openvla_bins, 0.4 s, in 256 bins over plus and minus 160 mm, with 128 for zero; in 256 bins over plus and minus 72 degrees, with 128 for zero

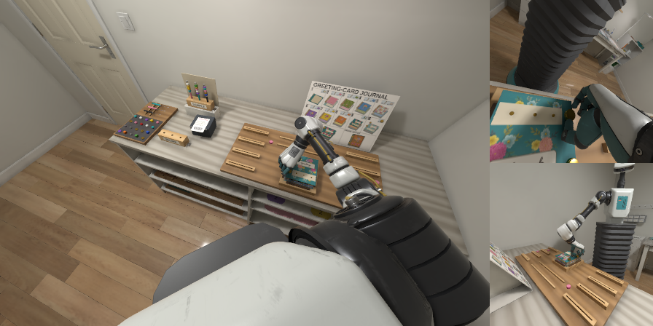R 203 39 764, 0 57 82, -71 58 -41, 14, tips 18 27 107, 17 67 108, 6 44 74, -10 40 66, -22 39 59. Base. Head -25 55. Camera 733, 0 -57 -82

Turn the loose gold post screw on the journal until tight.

129 128 130 129 151 161 20 128 130 128 128 123 128 128 128 128 128 128 128 128 128 128 128 128 128 128 128
